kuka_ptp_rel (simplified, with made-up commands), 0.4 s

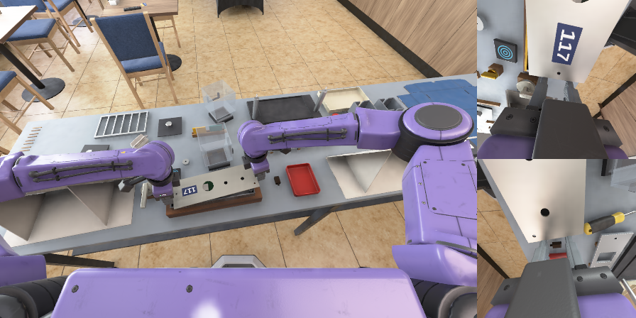R joints 97 25 68 106 -66 -93 3, 439 -72 97, 5 -15 -99, 96 27 0, 34. L joints 98 63 64 132 -70 -99 26, 353 233 96, -5 15 -99, -96 -27 1, 34. Torso joints 840. Base. Head 0 57. Camera 120 0 682, 54 0 -84, 0 -100 0

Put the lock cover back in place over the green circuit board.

R: PTP_REL {A1 -0.83, A2 -0.97, A3 -0.52, A4 -0.01, A5 -0.79, A6 0.66, A7 3.10}
R: GRIP(33.9)
L: PTP_REL {A1 -1.10, A2 0.72, A3 -0.15, A4 -1.41, A5 -1.89, A6 1.44, A7 -4.39}
L: GRIP(33.9)
